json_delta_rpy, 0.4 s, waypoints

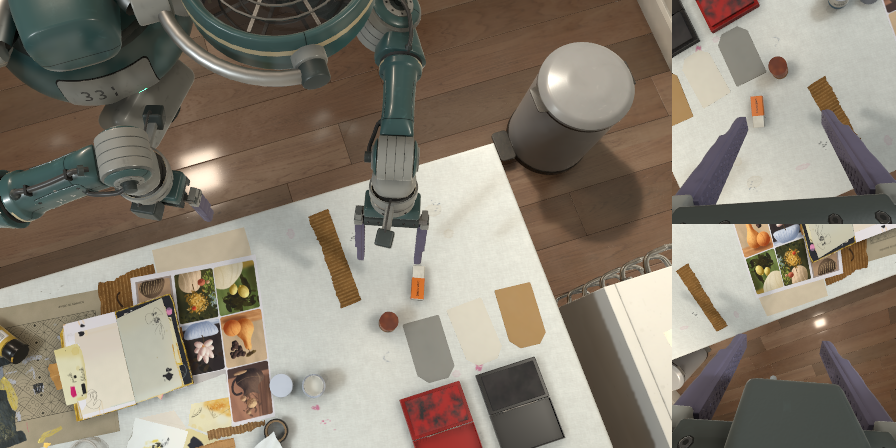R 295 30 1037, -1 3 -100, -46 -89 -3, 80. L 424 321 904, 37 -9 -92, -37 -93 -6, 80. Camera 624 171 1990, -24 7 -97, 30 96 0

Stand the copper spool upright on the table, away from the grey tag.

{"left": {"position": {"x": 74.9, "y": -13.9, "z": -34.8}, "rotation": {"roll": -9.3, "pitch": -13.2, "yaw": 18.5}}}
